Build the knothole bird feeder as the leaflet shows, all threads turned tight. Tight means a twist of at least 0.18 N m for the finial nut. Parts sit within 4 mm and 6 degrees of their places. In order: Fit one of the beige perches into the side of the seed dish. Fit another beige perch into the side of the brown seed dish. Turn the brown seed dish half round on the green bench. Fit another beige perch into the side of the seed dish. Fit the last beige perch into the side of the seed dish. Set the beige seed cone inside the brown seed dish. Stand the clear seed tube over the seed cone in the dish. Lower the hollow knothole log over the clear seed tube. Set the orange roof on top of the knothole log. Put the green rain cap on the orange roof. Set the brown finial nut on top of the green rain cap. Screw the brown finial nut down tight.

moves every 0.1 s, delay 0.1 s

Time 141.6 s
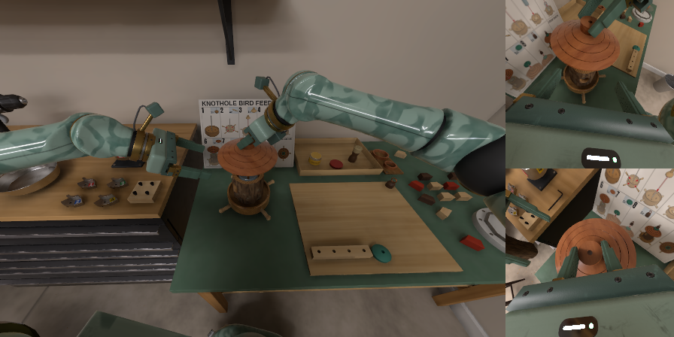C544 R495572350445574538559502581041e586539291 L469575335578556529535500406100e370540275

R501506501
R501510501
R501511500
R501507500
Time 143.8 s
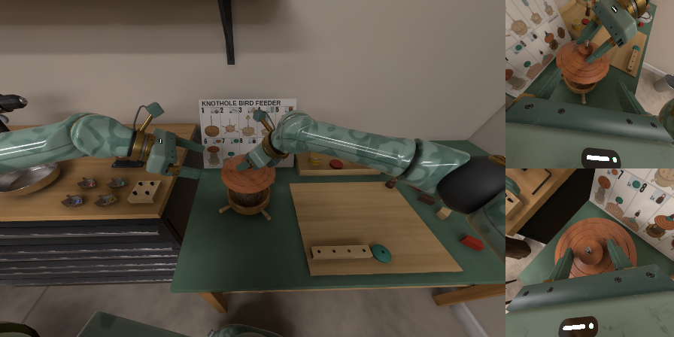C544 R495590350447575540559499581062e586549290 L469575335578556529535500406100e370540275

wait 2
R507490494
R515481489
R522476487
R525478488
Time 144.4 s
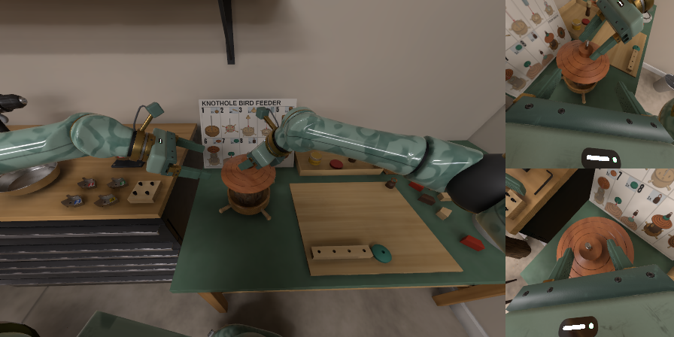C544 R499586347447574540559499581062e592546288 L469575335578556529535500406100e370540275

R534485490
R544493489500500500504
R549503484
R549512479499501500507
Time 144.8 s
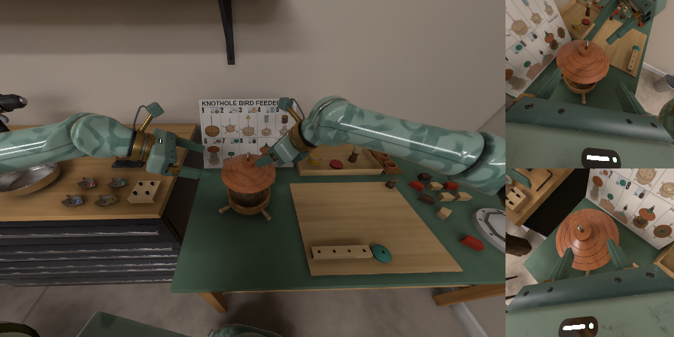C544 R512580343447574540559499581066e602544283 L469575335578556529535500406100e370540275

R548518477499507500500
R547520477499515499505
R547521477497527498500
R547522477496538497506
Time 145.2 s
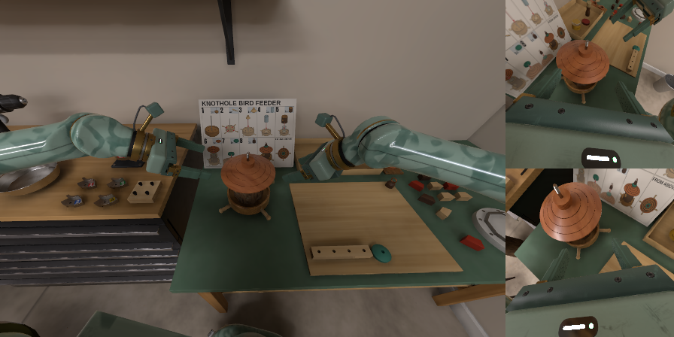C544 R531586334451575545567499574078e618547269 L469575335578556529535500406100e370540275

R547523477496544497500
R547523477495545498505
R546524475495546499500
R545526473495546500500
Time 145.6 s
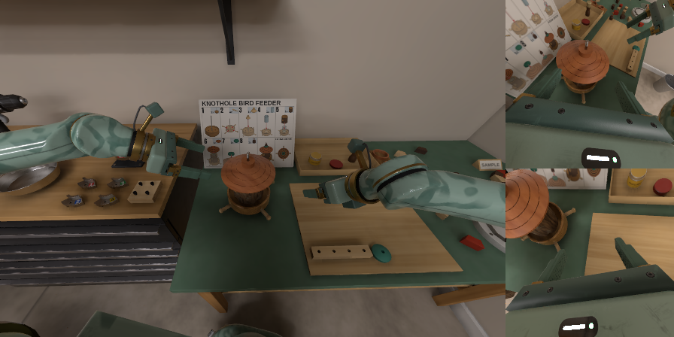C544 R551596325485579559597500525089e624548260 L469575335578556529535500406100e370540275

R545527471495547500500
R545528469495547501500
R543529468495547502500e499503501
R541530467495547502500
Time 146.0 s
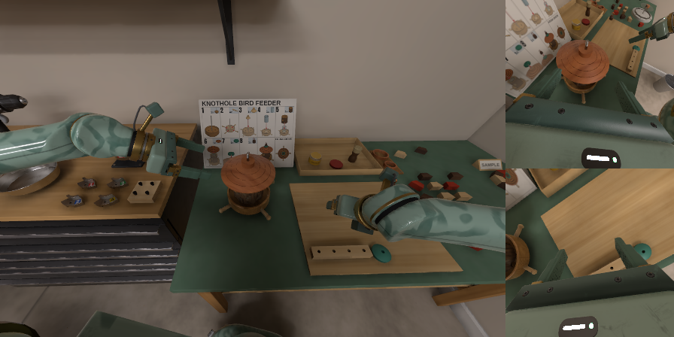C544 R571608311525584548588501453089e625551259 L469575335578556529535500406100e370540275

R538531467496546503500
R533531467496544503500
R525527473497536503500
R516519482498525502500
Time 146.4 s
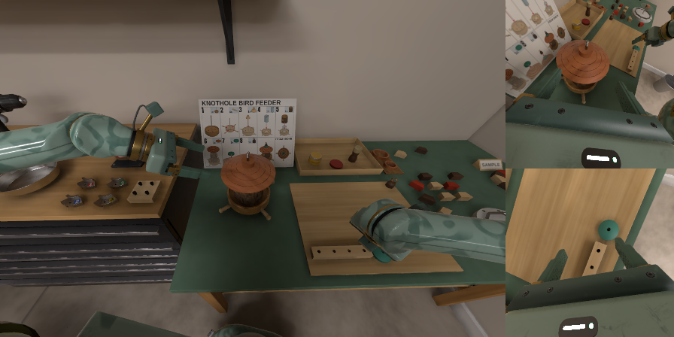C544 R586620298543588521543500410089e626553257 L469575334578556529535500406100e370540275

R508511490499513501500
hold
R500500499500501500500
hold
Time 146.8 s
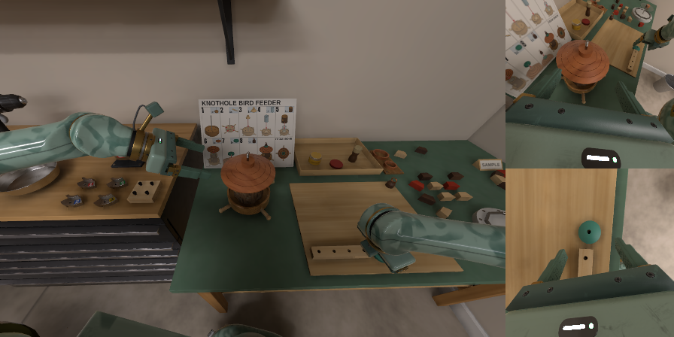C544 R589624294545589513528500404089e626554256 L469575334578556529535500406100e370540275

hold
R509509501500500500490
R518519503500499500485
R521522504
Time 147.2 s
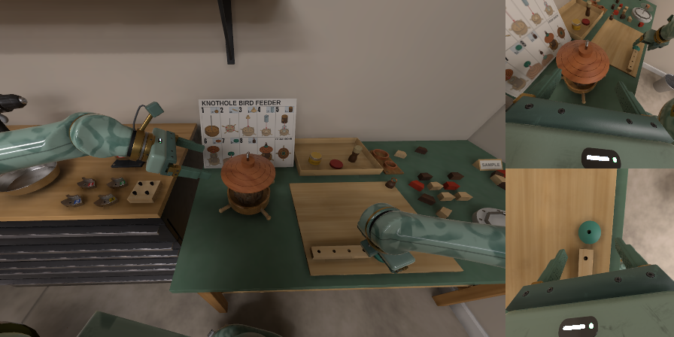C544 R590626294545589512527500404080e626555255 L469575334578556529535500406100e370540275

R518519505
R515515504500500500500
R512512503
R507506502
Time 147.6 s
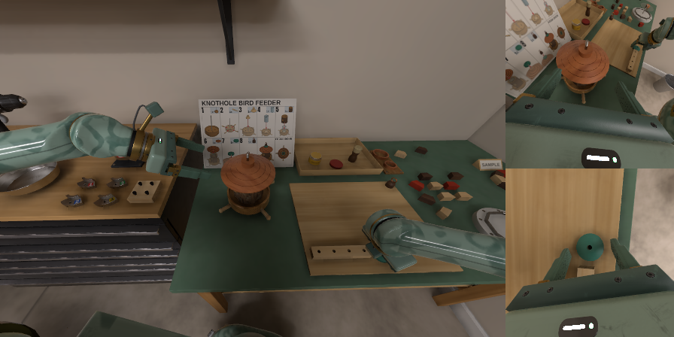C544 R598635296545589512528499404074e628558250 L469575334578556529535500406100e370540275

hold
hold
R501500499500500500460
R501500499500500500460
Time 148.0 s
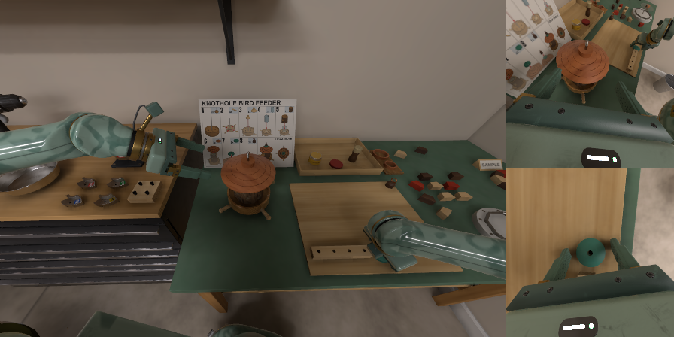C544 R600636297545589512528499404062e628558250 L469575334578556529535500406100e370540275

R500500499500500500460
R500500499500500500490
R499500500500500500490
R500500500500500500490
R500500500500500500490
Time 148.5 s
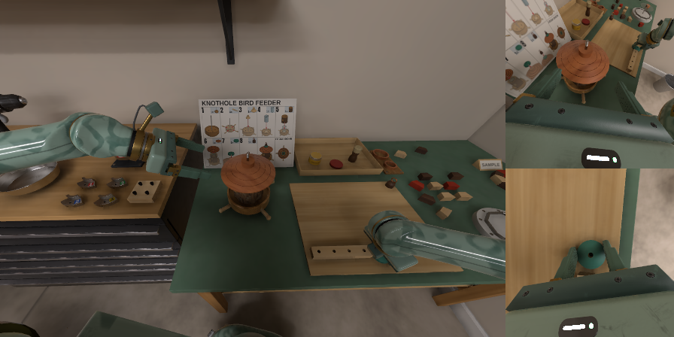C544 R599636297545589512528499404047e628558250 L469575334578556529535500406100e370540275

hold
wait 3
R496487502500494500500
R490472506500486500500
R479461513500475500500
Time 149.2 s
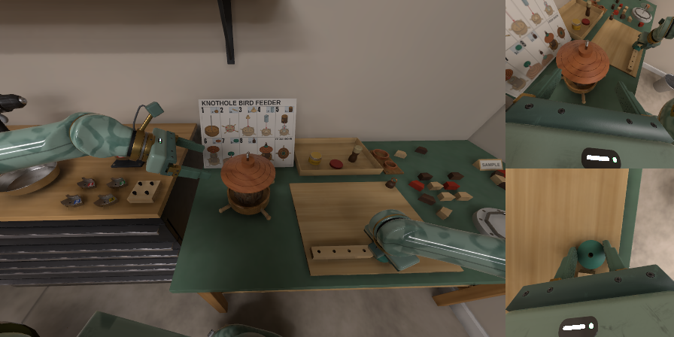C544 R598630298543589517537499407047e629556249 L469575334578556529535500406100e370540275

R469459518500465500500
R462460522500460499500
R458463524500460500500
R455466525500460500500
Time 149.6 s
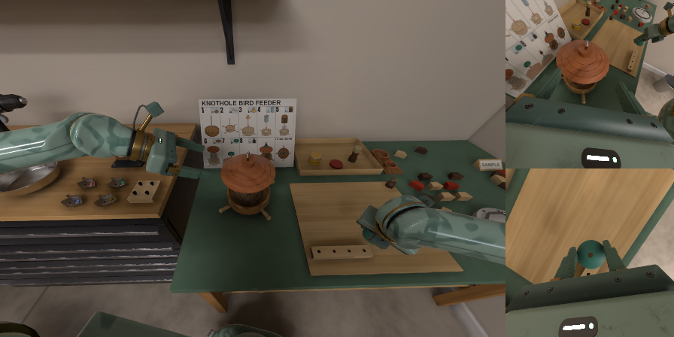C544 R583614306529589536579499438047e629551252 L469575335578556529535500406100e370540275

R452468525500459500500e493487516
R451469524500459500500
R451469524500460501500
R451471523500460501500
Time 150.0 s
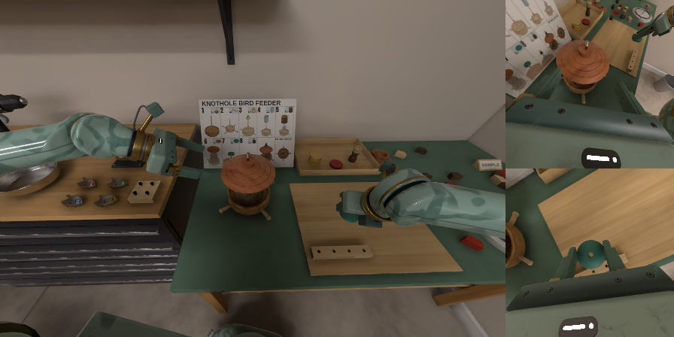C544 R566603316508589546599499485047e626547257 L469575335578556529535500406100e370540275

R450472523500459501500
R449473523500459501500
R449473522500459501500
R448474522501459501500
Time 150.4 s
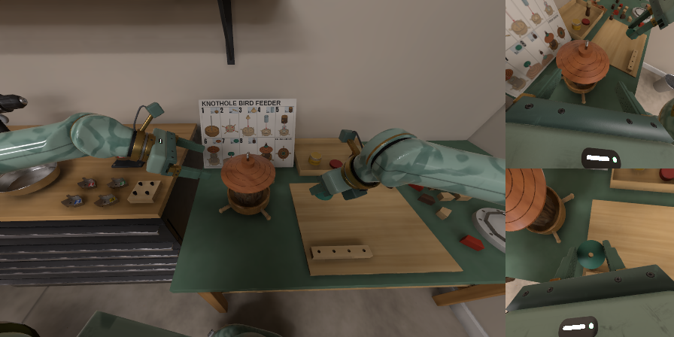C544 R542590327478589540587499549047e618544269 L469575335578556529535500406100e370540275

R449475521501462501500
R450476522500473501500
R451477523500485500500
R451479524500494500500
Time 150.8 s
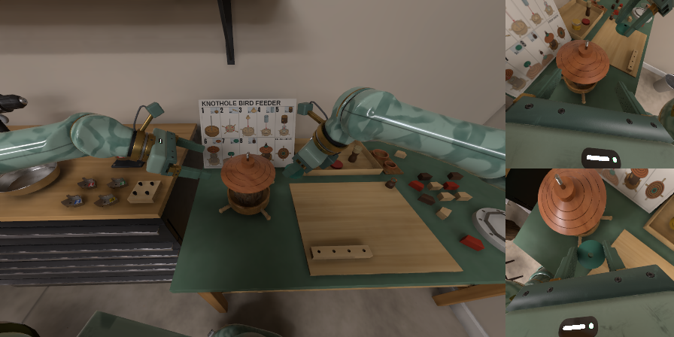C544 R522580336463588529560500580047e603541282 L469575335578556529535500406100e370540275

R451482525
R452487525
R455493524
R464501519
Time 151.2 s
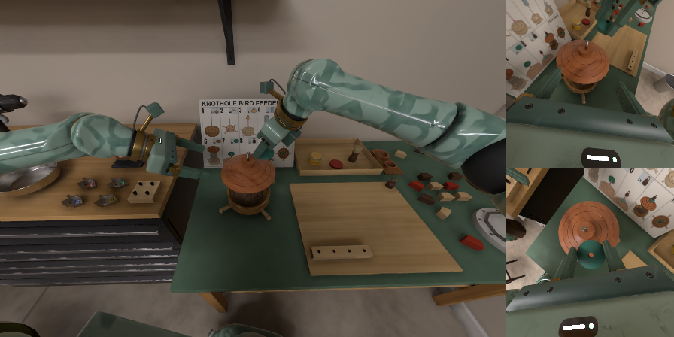C544 R502574346463589527559500581047e582537292 L469575335578556529535500406100e370540275

R475507513
R488507507
hold
hold
